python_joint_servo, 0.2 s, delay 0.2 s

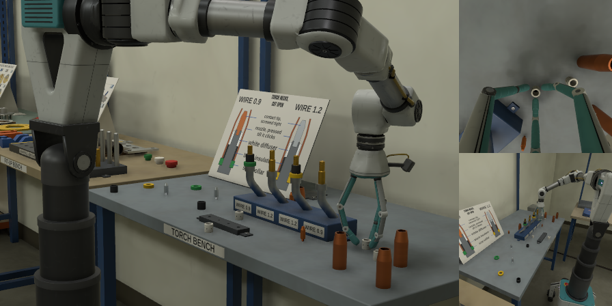R joints 92 71 -121 85 -87 60 8, 471 -459 19, 0 0 -100, -100 -9 0, 30, tips 0 -22 199, 19 11 200, -19 11 200. Torso joints 431. Base. Camera -884 -1366 482, 70 69 -17, 70 -71 1
arm.servo_j([1.607, 1.237, -2.117, 1.484, -1.518, 1.055, 0.145])
arm.gripper.move(0.030)
arm.move_thumb(0.000, -0.022, 0.199)
arm.move_index(0.019, 0.011, 0.200)
arm.move_middle(-0.019, 0.011, 0.200)
torso.move(0.431)
base.move(0.000, 0.000, 0.000)

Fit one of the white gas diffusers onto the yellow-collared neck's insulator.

arm.servo_j([1.601, 1.233, -2.121, 1.480, -1.517, 1.045, 0.144])
arm.gripper.move(0.027)
arm.move_thumb(0.000, -0.020, 0.199)
arm.move_index(0.017, 0.010, 0.200)
arm.move_middle(-0.016, 0.010, 0.200)
